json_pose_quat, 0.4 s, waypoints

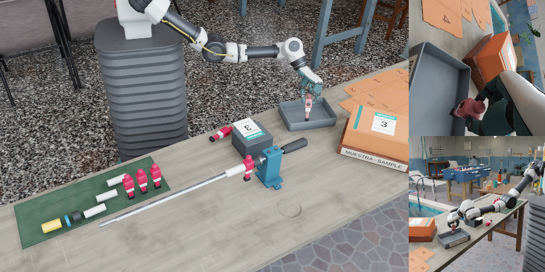R 620 -403 106, -22 -41 -89, 89 -46 -1, 11, tips 15 29 124, 15 65 125, 7 45 63, -10 43 56, -22 42 51. Base. Camera 23 -1589 1060, 10 74 -67, 99 -16 -2
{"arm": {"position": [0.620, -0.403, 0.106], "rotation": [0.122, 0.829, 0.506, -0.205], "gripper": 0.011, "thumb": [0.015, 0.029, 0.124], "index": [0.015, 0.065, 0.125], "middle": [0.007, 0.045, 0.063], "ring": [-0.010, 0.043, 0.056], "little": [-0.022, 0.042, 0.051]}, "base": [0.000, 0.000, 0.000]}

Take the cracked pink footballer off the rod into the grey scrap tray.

{"arm": {"position": [0.629, -0.387, 0.079], "rotation": [0.107, 0.836, 0.509, -0.173], "gripper": 0.000, "thumb": [0.015, 0.038, 0.122], "index": [0.016, 0.056, 0.123], "ring": [-0.011, 0.043, 0.056], "little": [-0.021, 0.041, 0.051]}}
